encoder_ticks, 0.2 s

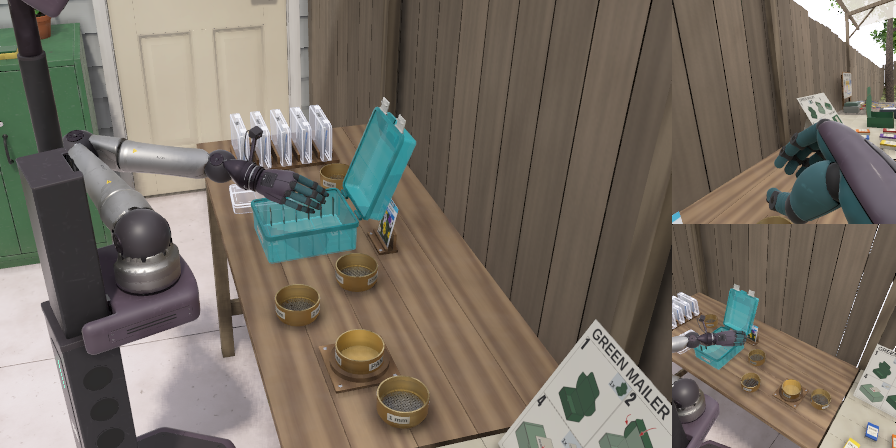R joints -94 81 -100 136 24 13 98, 456 -55 222, 78 -33 -53, -5 -88 48, 23, tips 15 27 124, 21 65 126, 4 65 125, -12 65 122, -27 68 109. Torso joints 646. Base. Camera -308 -1398 1117, 44 72 -53, 86 -51 0
976,2966,913,3600,2321,2193,3164,23,15,27,124,21,65,126,4,65,125,-12,65,122,-27,68,109,646,0,0,2048

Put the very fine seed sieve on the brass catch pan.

997,2742,922,3645,2162,1960,2962,6,16,37,122,21,59,124,4,62,124,-12,65,122,-27,67,109,646,0,0,2048
